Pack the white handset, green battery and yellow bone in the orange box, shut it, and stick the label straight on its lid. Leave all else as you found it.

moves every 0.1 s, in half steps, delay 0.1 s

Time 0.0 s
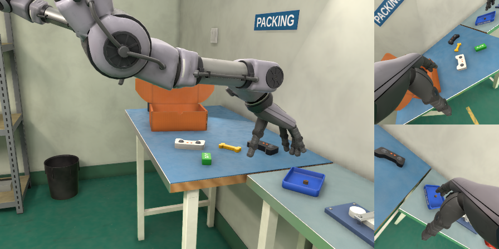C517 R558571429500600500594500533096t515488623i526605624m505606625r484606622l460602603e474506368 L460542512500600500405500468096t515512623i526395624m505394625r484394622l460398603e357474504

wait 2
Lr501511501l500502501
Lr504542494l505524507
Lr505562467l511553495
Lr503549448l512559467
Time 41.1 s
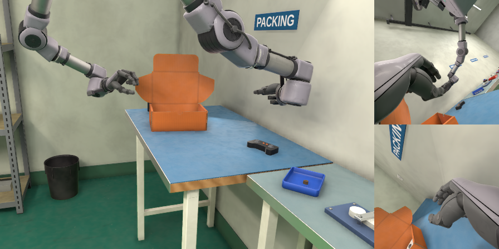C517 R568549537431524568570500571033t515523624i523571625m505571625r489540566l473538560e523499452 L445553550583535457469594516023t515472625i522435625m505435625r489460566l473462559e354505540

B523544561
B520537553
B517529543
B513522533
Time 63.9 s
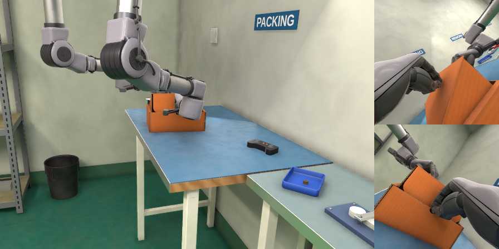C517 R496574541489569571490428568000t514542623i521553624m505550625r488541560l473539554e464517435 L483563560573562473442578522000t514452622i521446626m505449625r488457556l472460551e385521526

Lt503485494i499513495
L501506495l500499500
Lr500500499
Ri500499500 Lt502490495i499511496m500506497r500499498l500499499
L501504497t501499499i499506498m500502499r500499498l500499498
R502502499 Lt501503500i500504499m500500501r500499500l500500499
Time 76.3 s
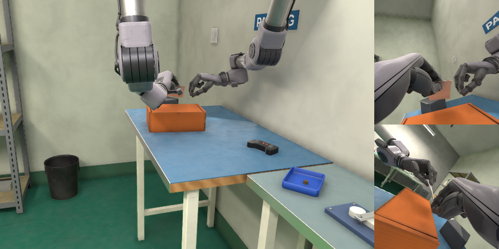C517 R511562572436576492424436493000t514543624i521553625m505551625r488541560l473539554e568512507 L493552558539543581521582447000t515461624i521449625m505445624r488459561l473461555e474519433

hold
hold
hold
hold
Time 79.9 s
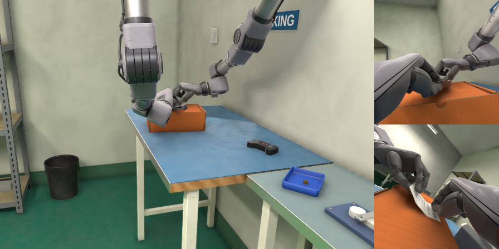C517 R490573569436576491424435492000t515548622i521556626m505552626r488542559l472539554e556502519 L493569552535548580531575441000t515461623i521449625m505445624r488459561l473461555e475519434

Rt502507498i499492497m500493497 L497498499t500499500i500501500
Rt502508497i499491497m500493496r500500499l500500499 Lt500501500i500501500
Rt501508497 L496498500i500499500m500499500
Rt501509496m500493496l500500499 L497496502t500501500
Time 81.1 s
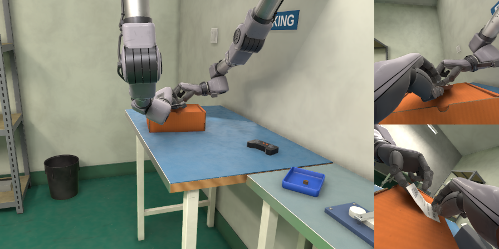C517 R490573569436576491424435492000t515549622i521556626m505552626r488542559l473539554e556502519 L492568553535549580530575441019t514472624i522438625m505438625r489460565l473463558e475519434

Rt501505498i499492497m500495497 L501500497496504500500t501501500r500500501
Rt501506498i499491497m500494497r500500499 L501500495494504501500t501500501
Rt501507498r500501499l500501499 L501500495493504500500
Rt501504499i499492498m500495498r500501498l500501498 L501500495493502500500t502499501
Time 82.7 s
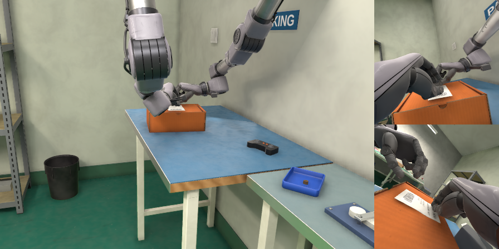C517 R490573569436576491424435492000t515549622i521556626m505552626r488541560l473538555e556501520 L494564544538557573526569433016t515469625i522438625m505438625r489460566l473463559e481515422

Rt501504499i499492497m500495497
Rt501505498m500494497r500501499l500501499
Rt501501500i499494498m500496498r500500499
R500500496 L498498497t500504500i500497500m500496500
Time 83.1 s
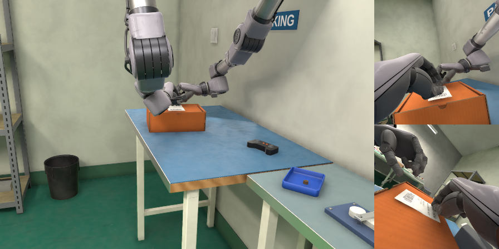C517 R490573569436576491424435492000t515549622i521556626m505552625r488541560l473539554e556502519 L494563543538556573526569433016t515468625i522438625m505438625r489460566l473463559e482515421

R501494495500498500500r500500501l500499501 L495494491t500507500i501493500m500493500
R504488484500498504500t501503499r500500501 L490488483t500510500i501490500m500490500
R508486467497500511500t501505499i499493498m500496498 L485480479t500511500i501489500m500490500
R510496454498500515500t501506498i499492497m500495498r500500499l500500499 L483478475t500511500i501489500m500489500
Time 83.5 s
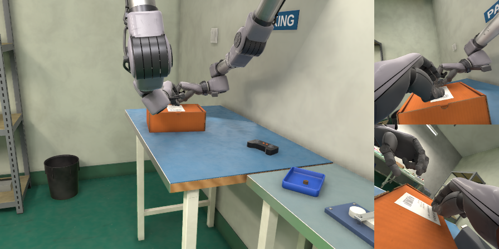C517 R490571567435575491425434491000t515548623i521556626m505551625r488541561l473538555e556504516 L493561541538556573526569433033t515477625i523429625m505429625r489460566l473463559e481514419

R512514455498500515500t501507497m500495497l500501499 L482478474t500511500i501490500m500489500
R507520470498500513500t501508497i499491497m500494497l500501499 L481478476t500511500i501490500m500489500
R503520486t501509496r500500499l500501499 L480476479t500511500i501490500m500490500
R500510496t500502500i500495498m500498499r500501497l500501498 L482478478t500511500i501489500m500490500
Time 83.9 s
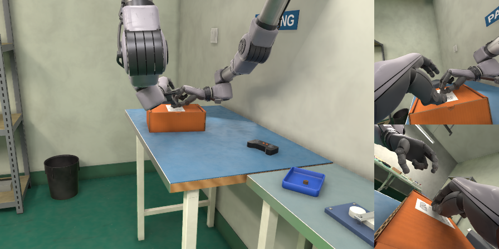C517 R491574559428568490432427492000t515549623i521556626m505551625r488541560l473539554e559510508 L489557536538556573526569433061t515491625i524415625m505415625r489460566l473463559e479512413

R501504497t500498500i500496498m500499499r500501498 L485480483t500510500i501491500m500491500
R502494492498500501500t500500499i499494498m500497499r500500501l500500501 L491488485
R505482485498500504500t501502500i499492498m500496498l500499502 L496494493
R508482474498500508500t501505499i499492498m500495498
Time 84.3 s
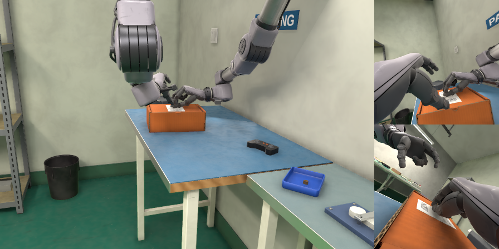C517 R492572558427567489433426493000t515547623i521556626m505551625r488542559l473539554e560511506 L486554532538556573526569433083t515502625i525405625m505405625r489460566l473463559e476509408

R510496466500500512500t501506498i499493497
R507514470500500512500t501507497i499492497m500495497
R505524481498500508500t501508497m500495497
R501520495t501510497i499491497m500494497r500500499l500500499
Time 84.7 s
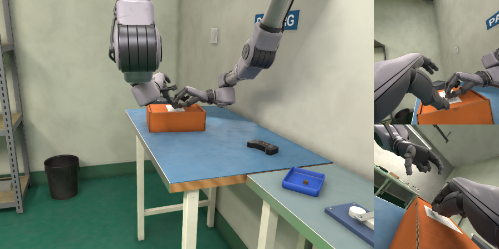C517 R493573553422562489438422493000t515548623i521556626m505550625r488542560l473539554e562513501 L486554532538556573526569433083t515503625i525405625m505405625r489460566l473463559e476509408

Rt500502499i500494498m500498499r500501497l500501498
R499494498t500501499r500500499
R501474497r500500501l500500501
R501460497t500504499i499492497m500496498r500499502l500499502
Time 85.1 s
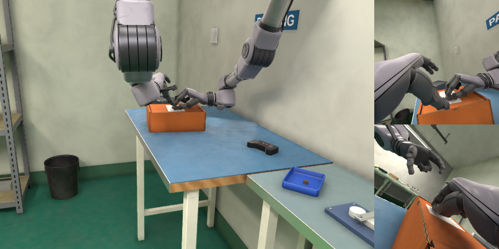C517 R493572552422561489439421494000t515547623i521556626m505551625r488542558l472539553e562514501 L486554532538556573526569433083t515503625i525405625m505405625r489460566l473463559e476510408

R501458497t501506498
R499470498t501507497i499492497m500496497
R500486500t501508497m500495497
Rt501509497i499491497l500500499
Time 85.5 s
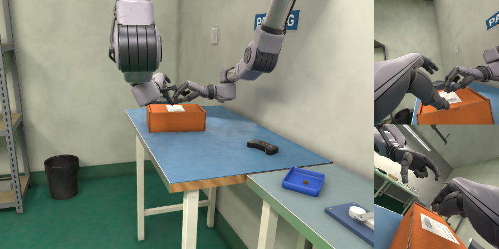C517 R493566552422562489439421494000t515548623i521556626m505550625r488541559l473539555e562516495 L486554532538556573526569433083t515503625i525405625m505405625r489460566l473463559e476510408

Rt501510496m500495497r500501499
Rt500502499i500494498m500498499r500501497l500501498
Rt500499500i500496499m500499500r500501498
Rr500500501l500501500
R498500501m500499500r500499502l500499501
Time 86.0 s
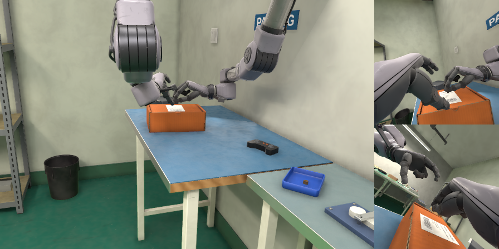C517 R493566552422561489439421494000t515547623i521556626m505550625r488542557l472539553e562516495 L486554532538556573526569433083t515503625i525405625m505405625r489460566l473463559e476509408

Rt500500499r500499502l500499502
R498500501
Rm500500499r500500501
hold
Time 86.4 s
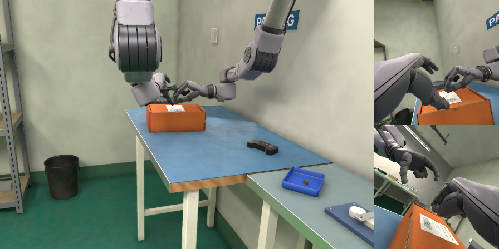C517 R493566552422561489439421494000t516545623i521555626m505550625r488541560l473539554e562516495 L486554532538556573526569433083t515503625i525405625m505405625r489460566l473463559e476509408

Ri500498499 Lt500502500i500497500m500497500
R504494500t499493501i500504500m500507501r500499502l500500501 L497498499t500505499i501494500m500494500
R511488498t499480502i502517502m500516502r500499504l500499503 L495494499t500508499i501494501m500491500
R522478498t500473502i502523501m500520501r500499505l500499504 L489486497t500508499i500496500m500492500
R533466496t500478500i502516499m500520500l500499504 L485480498i500496499
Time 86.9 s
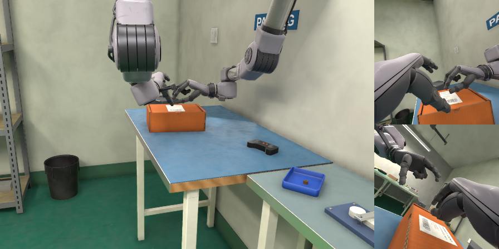C517 R495564552422561489439421494016t515533624i522566628m505562626r489540563l473538557e563516494 L485553532538556573526569433096t515510624i526398625m505397625r489460566l473463559e476509408

R542454496i501507498r500500502 L480476498
R546448495m500506500 L477474497
R549448496t500499500 L476472496i500499500
R551446495t500500501i500499500 L476470496
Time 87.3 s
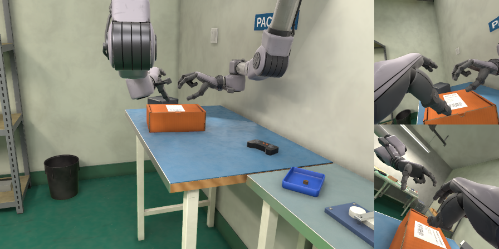C517 R503555551422562489439421494046t515516624i523577626m505577626r489540566l473537560e568519488 L481548532538556573526569433096t515512623i526395624m505394625r489460566l473463559e474508406

R551446495 L476470496
R551448495m500499499 L477470497
R545454496 L480474498
R537460499 L483478499
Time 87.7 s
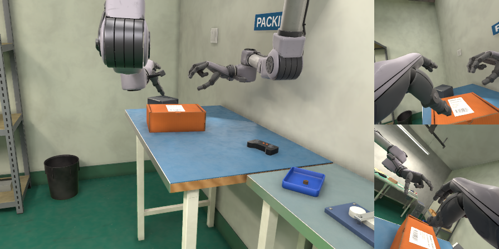C517 R514544550422562489438421494045t515517625i523576626m505577625r489540566l473537560e577520483 L476542531538556573526569433096t515512622i526395624m505394625r489460566l473463559e471507403

R527470498 L487482498
R518482499 L492490498
R509492499 L496496498
hold
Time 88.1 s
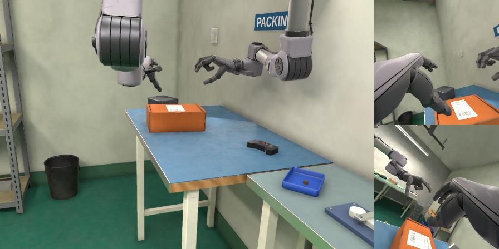C517 R519539550422562489439421494045t515517625i523576626m505576625r489540566l473537560e584520481 L474539530538556573526569433096t515512622i526395624m505394625r489460566l473463559e470506402

hold
hold
hold
hold
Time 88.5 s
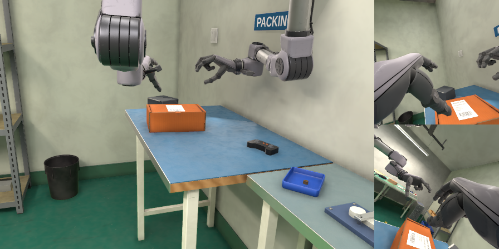C517 R519538550422561489439421494045t515517625i523576626m505576625r489540566l473537560e585520481 L474539530538556573526569433096t515512622i526395624m505394625r489460566l473463559e469506402

hold
hold
hold
hold
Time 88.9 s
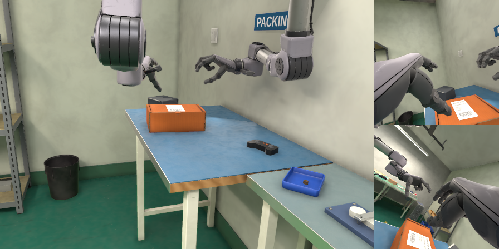C517 R519538550422561489439421494045t515517625i523576626m505576625r489540566l473537560e585520482 L474539530538556573526569433096t515512622i526395624m505394625r489460566l473463559e469506402

done
